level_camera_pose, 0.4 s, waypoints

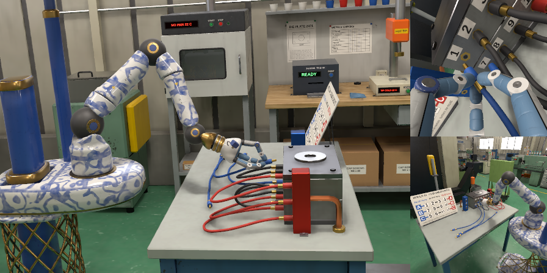R 160 573 1770, 89 43 -13, -42 90 5, 8, tips 0 -14 142, 9 1 144, -12 3 144. Base. Camera 1525, -2 26 97, 100 6 0
R540643693589543487458590505008t500500500i500500500m500500500 B500500500

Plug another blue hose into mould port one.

R541643692587548487453588506007t500510495i477491485m525490484
